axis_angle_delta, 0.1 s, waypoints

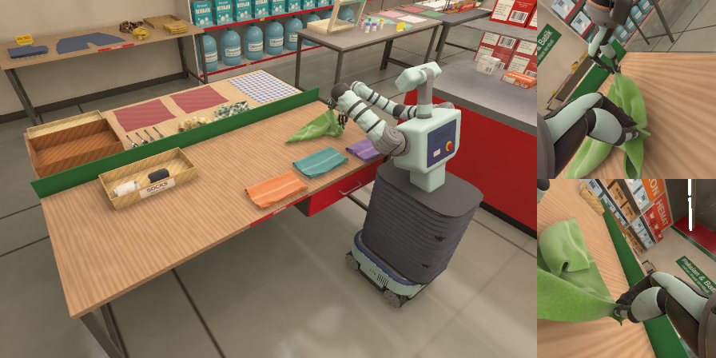R 733 -46 848, 25 17 -95, 62 73 29, 0, tips 15 32 105, 19 44 106, 7 44 106. L 569 19 827, 1 0 -100, -99 13 -1, 0, tips 13 -31 105, 18 -41 105, 5 -42 105. Base. Camera -550 1367 1814, 62 -45 -64, -58 -81 0

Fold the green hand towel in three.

right position: -1.8 -2.9 3.0; rotation: -0.02 0.31 -0.95 8.9; gripper: 0.0; thumb: 0.2 3.3 -1.8; index: -0.4 -2.3 -1.2; middle: -0.2 -1.2 -0.6
left position: 1.1 1.8 4.3; rotation: 0.07 -0.08 -0.99 7.0; thumb: 0.4 -3.4 -1.8; index: -0.4 2.2 -1.3; middle: 0.0 1.0 -0.6
base: 0.0 0.0 0.0
